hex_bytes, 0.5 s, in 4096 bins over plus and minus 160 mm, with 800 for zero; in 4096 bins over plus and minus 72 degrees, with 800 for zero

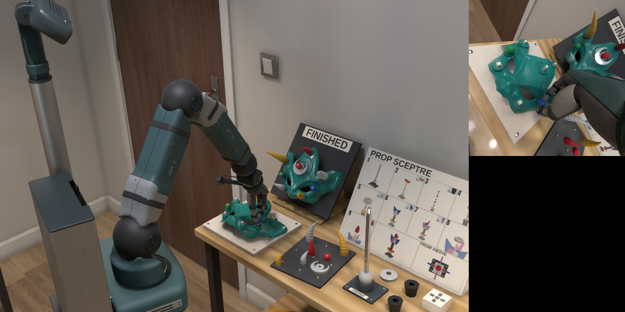R 12 1038 1596, -2 97 -22, 45 21 87, 5, tips 15 33 124, 16 60 124, 7 45 62. Base. Camera 1906, -3 46 89, 100 6 0

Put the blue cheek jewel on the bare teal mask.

81680080879666A60AFFF7FB7DB8097F6825812800800800800800800
